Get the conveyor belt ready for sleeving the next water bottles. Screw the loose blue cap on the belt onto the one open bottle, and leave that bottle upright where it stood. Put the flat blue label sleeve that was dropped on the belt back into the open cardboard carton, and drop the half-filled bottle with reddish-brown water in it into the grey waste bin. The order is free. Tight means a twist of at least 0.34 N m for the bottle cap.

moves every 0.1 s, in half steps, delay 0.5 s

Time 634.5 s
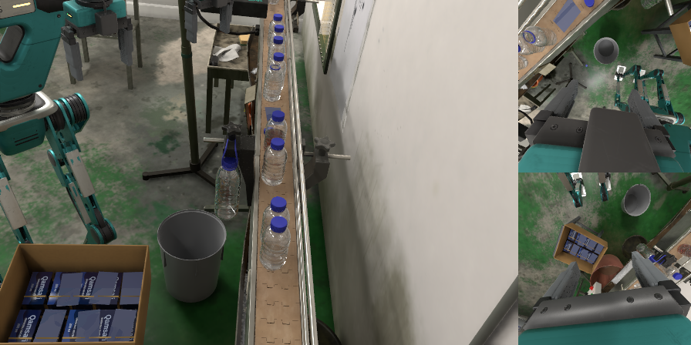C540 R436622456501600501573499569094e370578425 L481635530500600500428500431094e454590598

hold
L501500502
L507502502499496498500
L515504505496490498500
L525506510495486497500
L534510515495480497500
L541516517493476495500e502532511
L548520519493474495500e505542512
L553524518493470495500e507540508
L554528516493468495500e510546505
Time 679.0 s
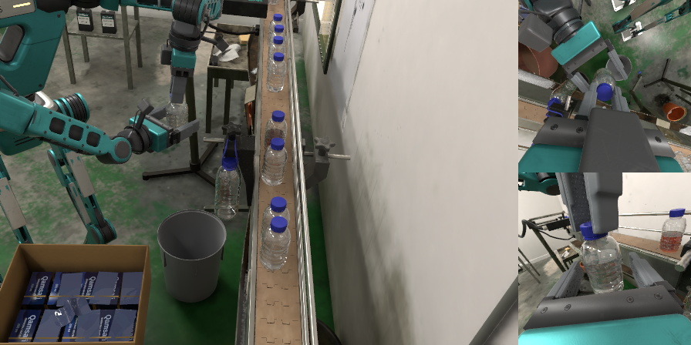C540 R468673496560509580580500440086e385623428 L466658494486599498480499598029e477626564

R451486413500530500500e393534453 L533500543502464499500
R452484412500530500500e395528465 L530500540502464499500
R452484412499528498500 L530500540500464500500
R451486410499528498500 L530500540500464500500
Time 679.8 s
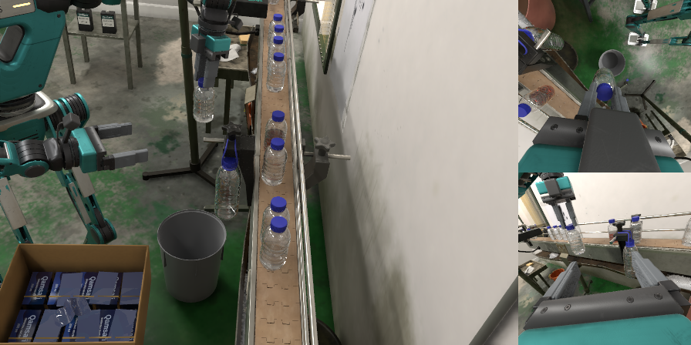C540 R448667459588509547547501412094e343634399 L481658514489599491435500576029e468620588

R458488425500524500500 L530500540502466499500
R466490440500520500500 L530500540500466500500
R476492457500514500500 L530498540500464500500
R487496476500508500500 L530500540500464500500
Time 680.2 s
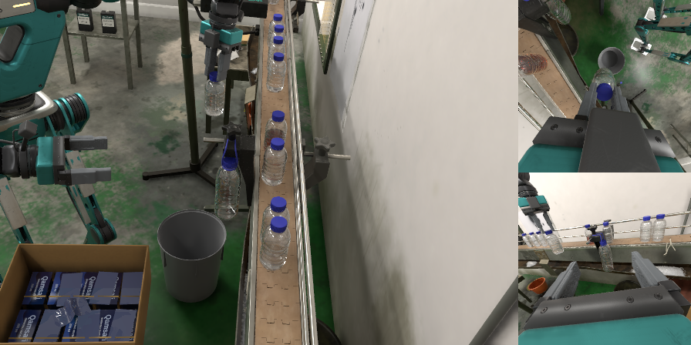C540 R435664436597508523523500403094e320630395 L488658525492599488415500552029e461615597

R495500491 L531500539500464500500
L533500538500466500500
L533500538500466500500
L532502536500464500500
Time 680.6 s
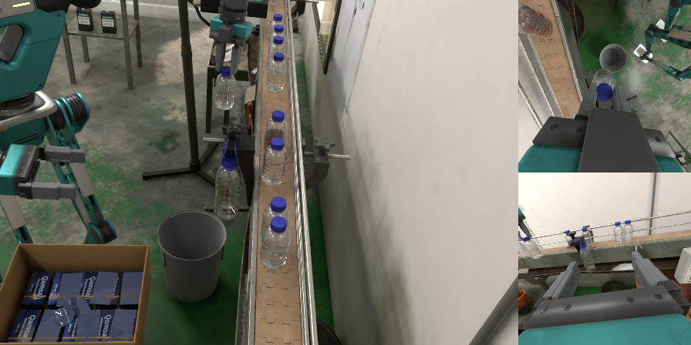C540 R427661423599508509509500400094e311627396 L494659532495599487405500531029e458612601

L535502534502464499500
L536502532502466499500
L538502531500466500500
L541502528500464500500
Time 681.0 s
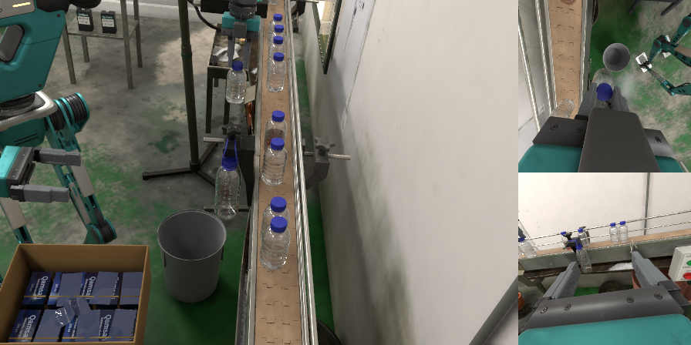C540 R426661421599508506506500400094e308627396 L502659542499599486400499500029e453609605

L544504526500464500500
L544504523502466499500
L545504521502466499500
L543506518500468500500
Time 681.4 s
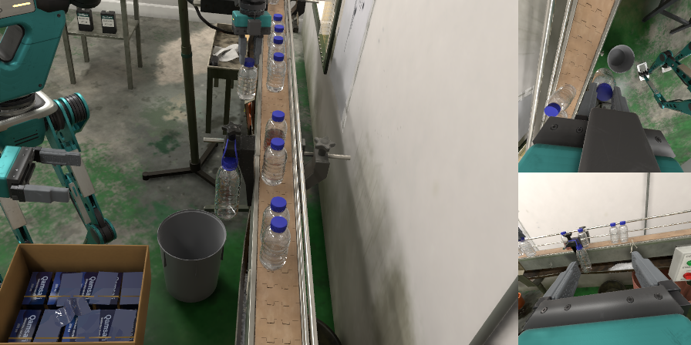C540 R426661421599508506507500400094e308627396 L510660549503599487404500473029e453608605

L536510517500474500500
L526516512499482498500
L518522508500490497500
L511522506
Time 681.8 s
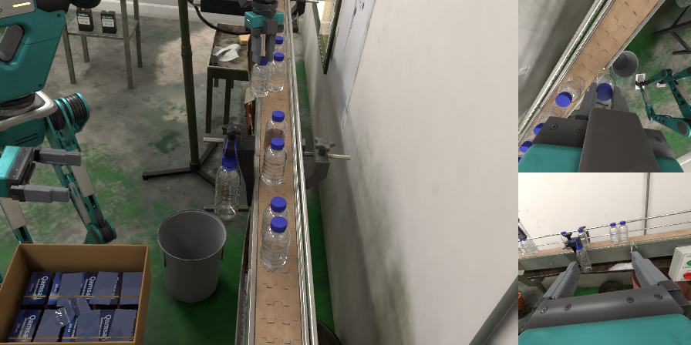C540 R426661421599508507507500400094e308627396 L520661555507599489414500448029e456610603

hold
hold
hold
L502502499501500502513
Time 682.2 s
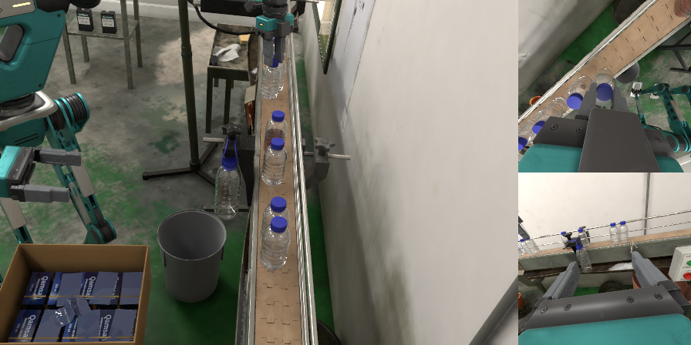C540 R426661421599508507507500400094e308627396 L526664557509599489423500436029e458612601

hold
L500502500500500500500
R500498500
hold
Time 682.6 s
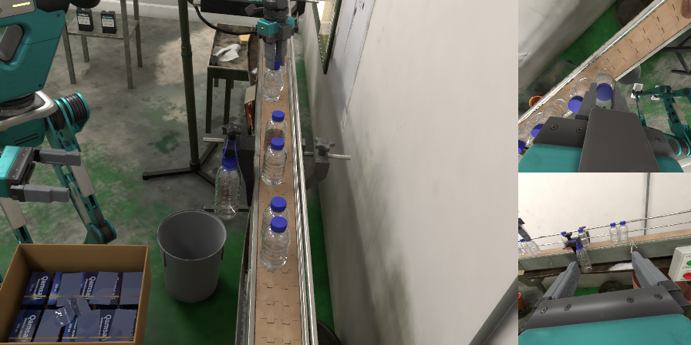C540 R426661421599508507507500400094e308627396 L527666558509599490423500436029e458612600

hold
hold
L498474501
L496450498499498498504
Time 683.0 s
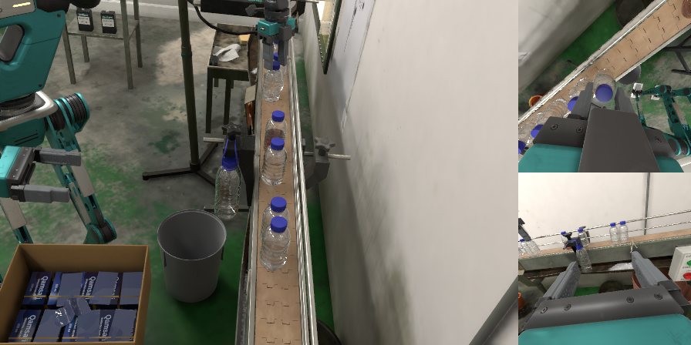C540 R426661421599508507507500400094e308627396 L527666558509599490423500436042e458612600

L492448473496490495500
L490460440493482492507
L493480416492476488500
L492498406494472487505
L492504403492470488500
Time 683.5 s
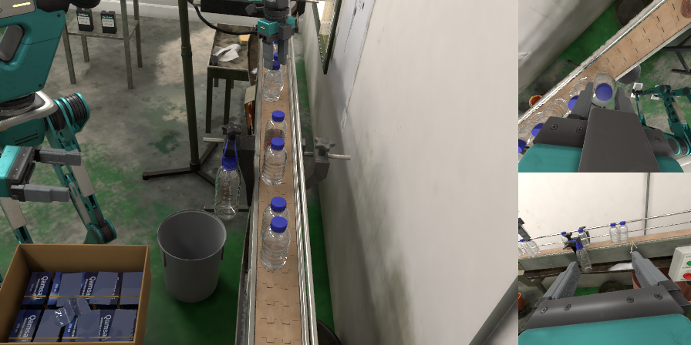C540 R426661421599508507507500400094e308627396 L527662558509599490423500436042e458612600

L494506402491470487506
L492506403491472487500
L492504403491472487506
L492504403491470487500e535522443
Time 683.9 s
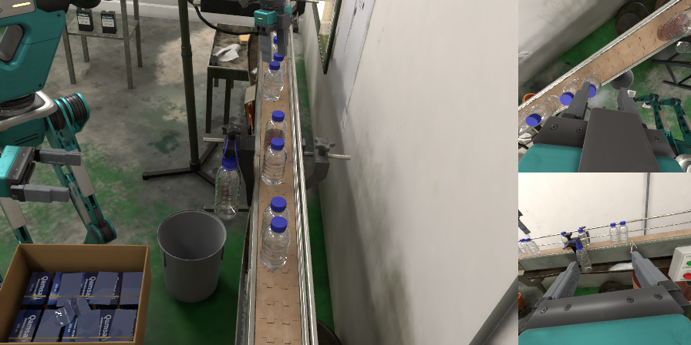C540 R426661421599508506507500400094e308627396 L525655544518598487434502425057e461614598

L492504406491472487504e533522437
L492502414492474488500e530522434
L492504424494476490500
L495502443495482491500
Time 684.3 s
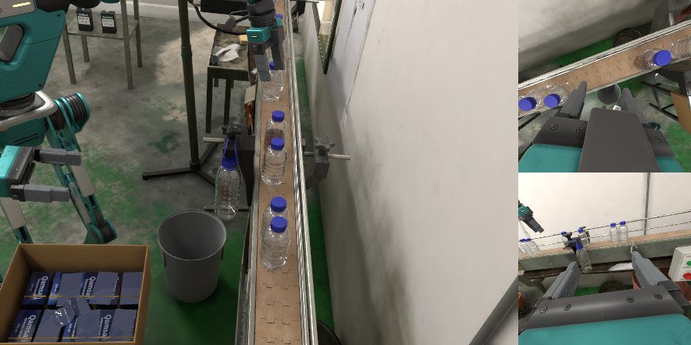C540 R426661421599508506507500400094e308627396 L523656525529595487450503413064e466619591

L497502460495488494500
R500500500 L499502480
L500502494500498500503
L500500500500500500500
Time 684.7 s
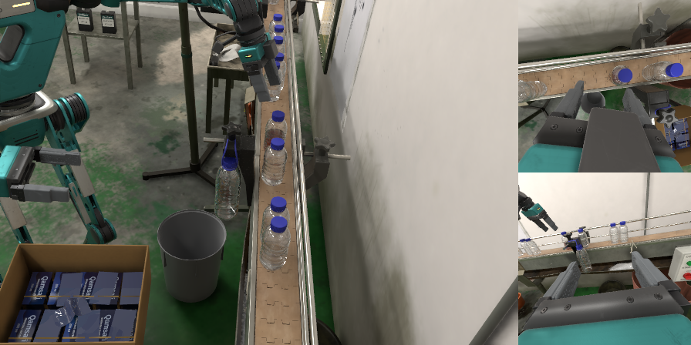C540 R426661421599508506507500400094e308627396 L521657502542590489472501404074e474625574

hold
hold
hold
hold
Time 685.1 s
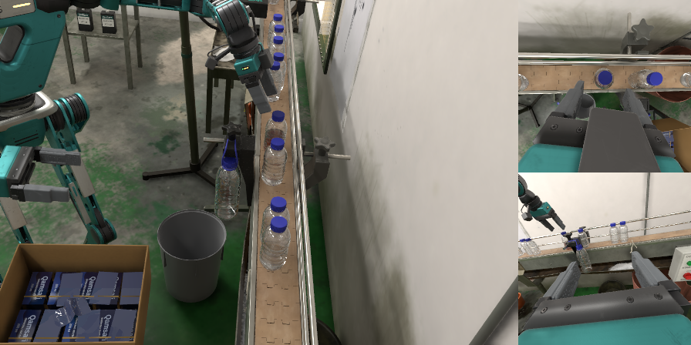C540 R426661421599508506507500400094e308627396 L521657495546588490480500402074e476627569

hold
L508524501
L517550498
L521558497
L521556497
L521554497
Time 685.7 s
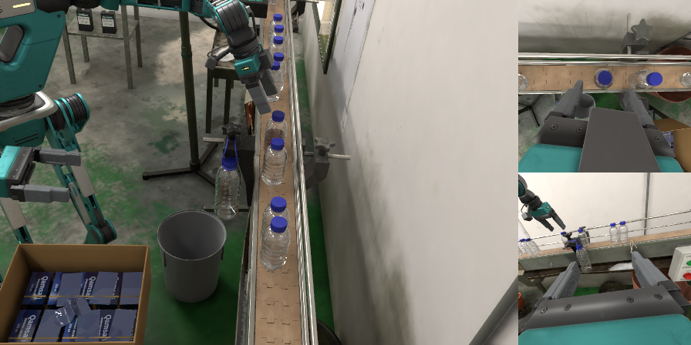C540 R426661421599508507507500400094e308627396 L521657495546588490480500402077e476627569

L523552496
L520548496
L516540497
L510524499
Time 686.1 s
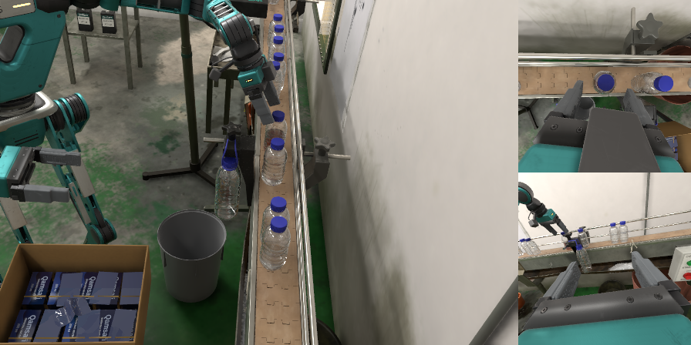C540 R426661421599508507507500400094e308627396 L524667494546588490480500402077e475630568

hold
hold
L499498498501500502494
L500500500
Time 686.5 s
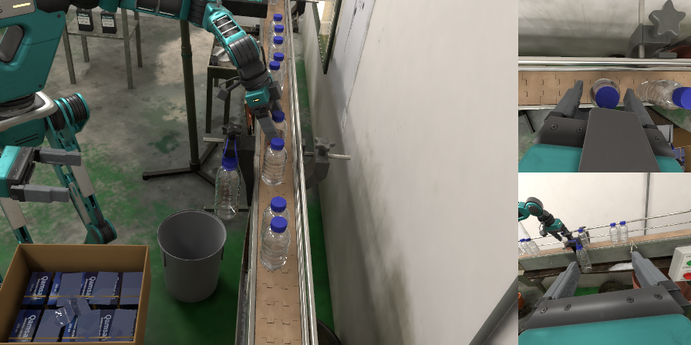C540 R426661421599508507507500400094e308627396 L529679493546588490480500402077e475634566

L500500500500500500494
L500500500500500500494
L500500500500500500494
L500500500500500500494
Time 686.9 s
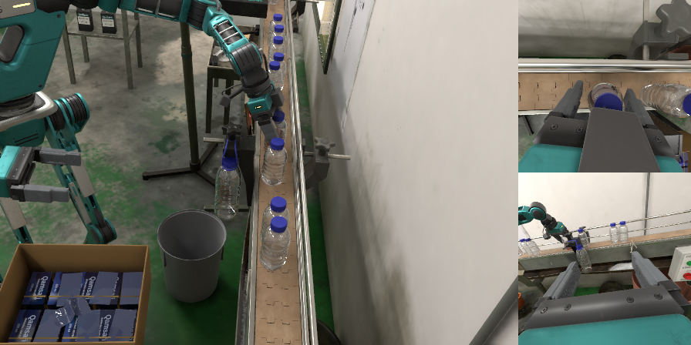C540 R426661421599508507507500400094e308627396 L530681493546588490480500402077e475634566

L500500500500500500494
L500500500500500500494
L500500500500500500494
hold
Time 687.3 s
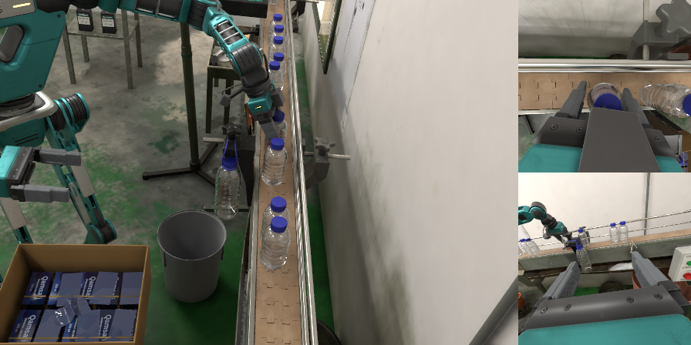C540 R426661421599508507507500400094e308627396 L530681493546589491480500402062e475634566

L500500500500500500494
L500500500500500500494
hold
hold
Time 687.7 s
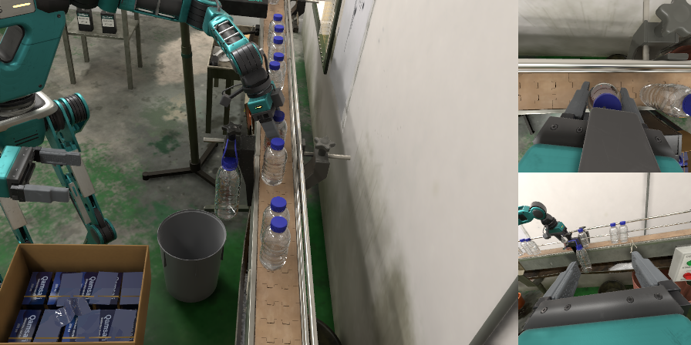C540 R426661421599508507507500400094e308627396 L530681493546589491480500402054e475634566

L491478505
L478458511
L455462521
L433478532500500500504
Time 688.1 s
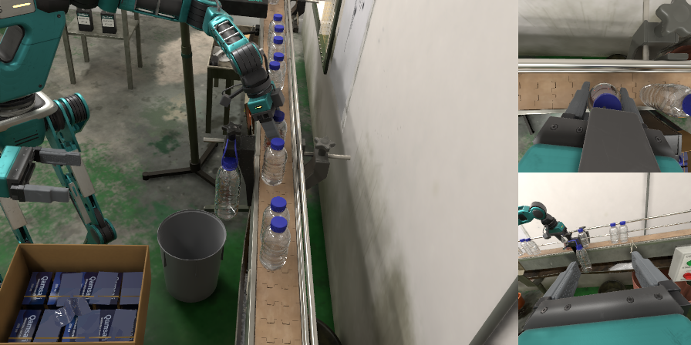C540 R426661421599508507507500400094e308627396 L530681493546589491480500402053e475634566

L421496543
L415512545
L422540544
L438566541
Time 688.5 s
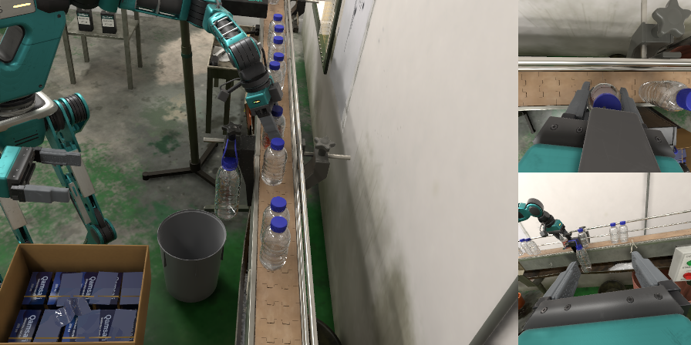C540 R426661421599508507507500400094e308627396 L526675495546588490480500402053e474632570

L452584536
L462590533
L470594529
L471594528500502500500
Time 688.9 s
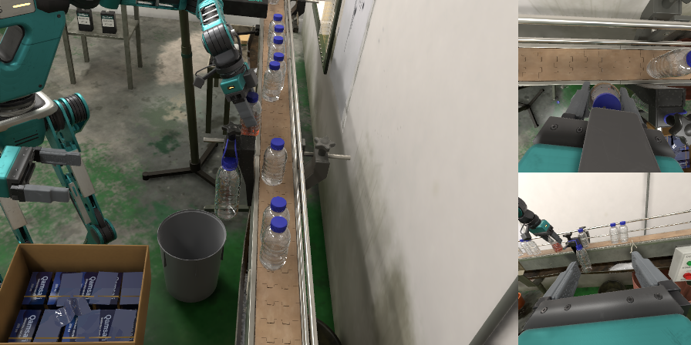C540 R426661421599508507507500400094e308627396 L509676504546588490480500402053e470628583

L470594526e497512500
L471594528e498520494
L474594528
L471596528
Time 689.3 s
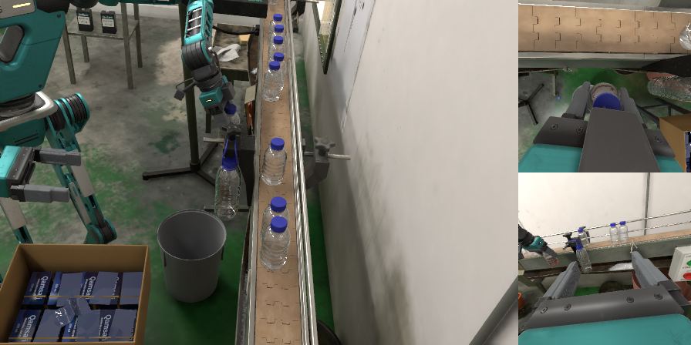C540 R426661421599508507507500400094e308627396 L499694512546588491480500402053e466628589

L473594527
L474594525
L476596524
L477596523
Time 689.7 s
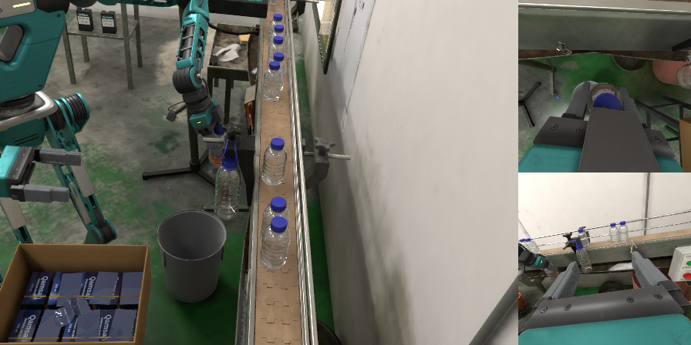C540 R426661421599508507507500400094e308627396 L493716518546588490479500402053e465633588

L479596521e486552478
L480598520e485554473
L483598514
L486598512
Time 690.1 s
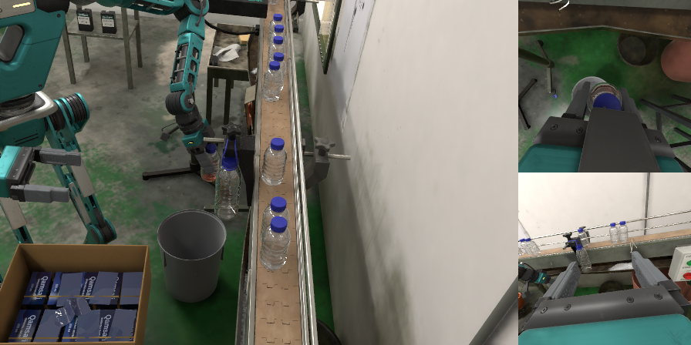C540 R426661421599508507507500400094e308627396 L487738524546588490479500402053e463644586

L492600507
L495600504
L498596501
L501588502e458560436
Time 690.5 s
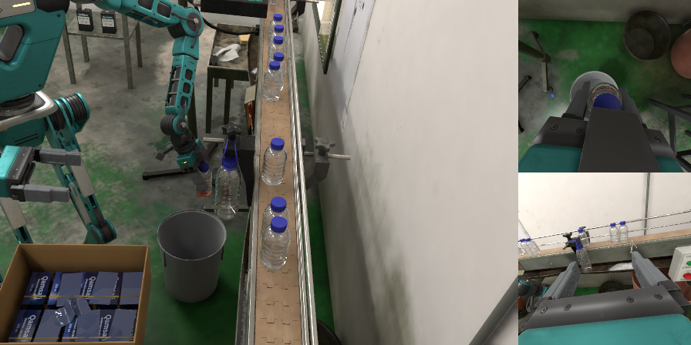C540 R426661421599508507507500400094e308627396 L483760528546588490479500402053e459656580

L501568502
L503546500
L500524503
L500506503
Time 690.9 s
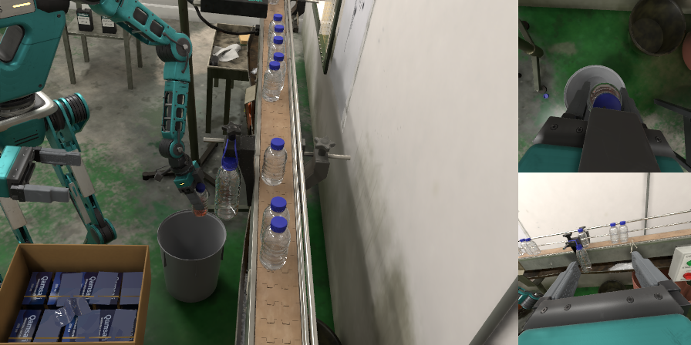C540 R426661421599508507507500400094e308627396 L481783530546588490479500402053e450672570

hold
hold
hold
L500500500500502500532
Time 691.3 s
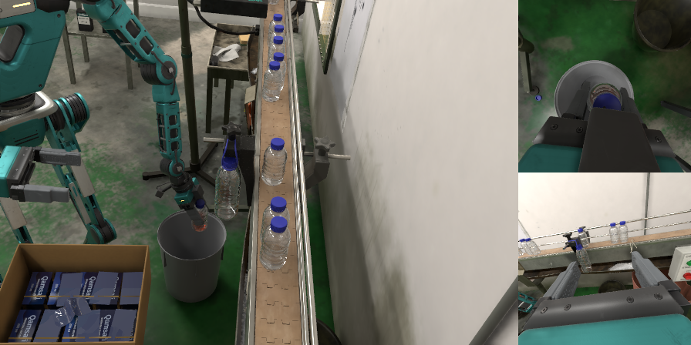C540 R426661421599508506506500400094e308627396 L481796530546588490479500402053e442680560

hold
hold
hold
hold
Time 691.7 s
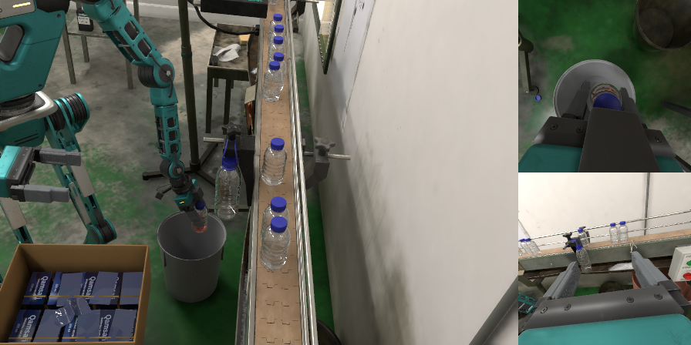C540 R426661421599508507507500400094e308627396 L481797530546588490479500402053e442680560

hold
hold
hold
hold
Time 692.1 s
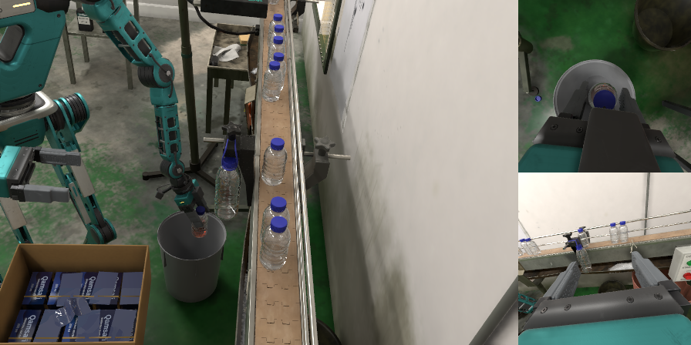C540 R426661421599508507507500400094e308627396 L481797530546588490478500402068e443680560

hold
L500496500
L500476500500500500503
L500452500500500500505
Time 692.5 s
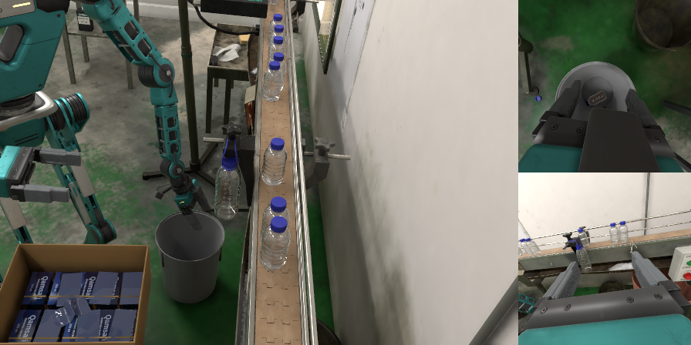C540 R426661421599508507507500400094e308627396 L481797530546588490478500402085e443680560

L501430502
L500418500500500500503e547442554
L500414500
L500420500
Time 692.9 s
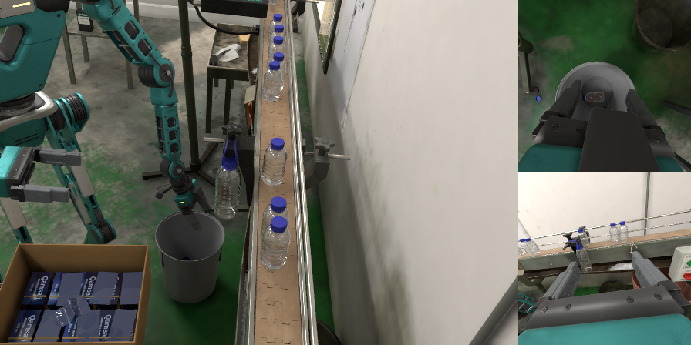C540 R426661421599508507507500400094e308627396 L481796530546588490478500402085e444678563

L502436499
L503454497
L503474497
hold
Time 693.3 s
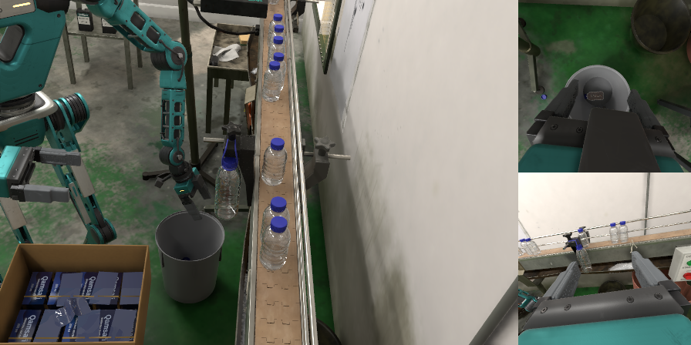C540 R426661421599508507507500400094e308627396 L481780530546588490478500402093e454666575

L500500500
hold
hold
hold
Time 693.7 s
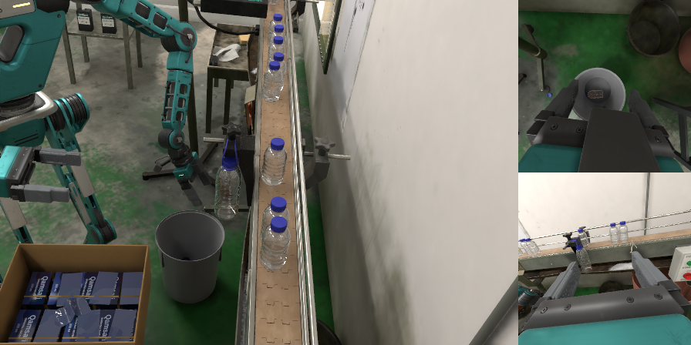C540 R426661421599508507507500400094e308627396 L481767530546588490478500402093e457659580

hold
hold
hold
hold
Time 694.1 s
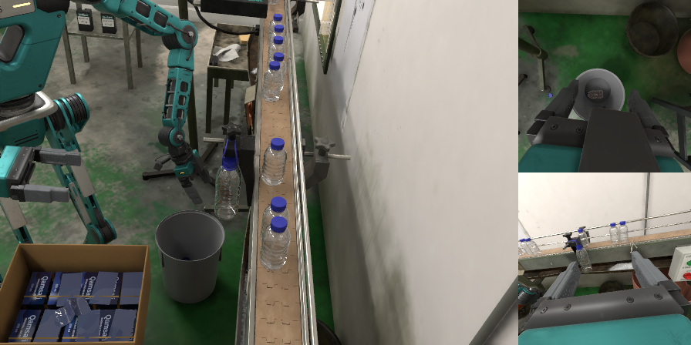C540 R426661421599508507507500400094e308627396 L481766530546588490478500402093e457659580

hold
hold
hold
hold
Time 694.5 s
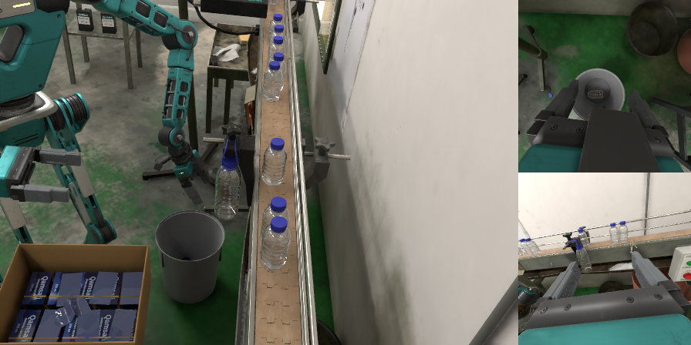C540 R426661421599508507507500400094e308627396 L481766530546588490478500402093e457659580

done
